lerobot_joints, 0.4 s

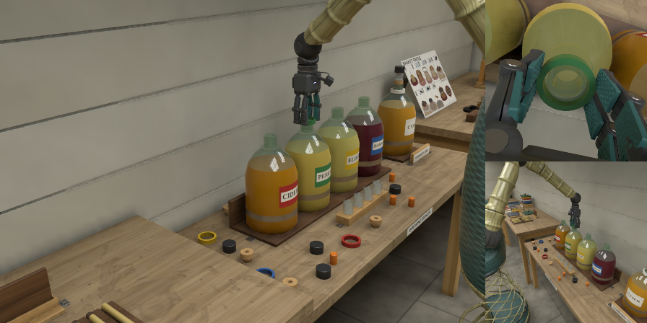R joints 149 -12 -14 102 22 -51 -14, 743 -246 323, 0 0 -100, 11 99 0, 55. Torso joints 563. Base. Camera 6 1119 770, 55 -75 -36, -81 -58 -3
{"j1.pos": 148.6, "j2.pos": -12.3, "j3.pos": -13.8, "j4.pos": 101.9, "j5.pos": 22.4, "j6.pos": -51.2, "j7.pos": -14.0, "grip.pos": 49, "t1.pos": 563.2, "forward.pos": 0.0, "left.pos": 0.0, "turn_left.pos": 0.0}

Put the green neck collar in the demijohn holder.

{"j1.pos": 146.8, "j2.pos": -12.2, "j3.pos": -13.7, "j4.pos": 102.7, "j5.pos": 23.9, "j6.pos": -48.6, "j7.pos": -15.2, "grip.pos": 62, "t1.pos": 561.8, "forward.pos": 0.2, "left.pos": 0.0, "turn_left.pos": 0.0}
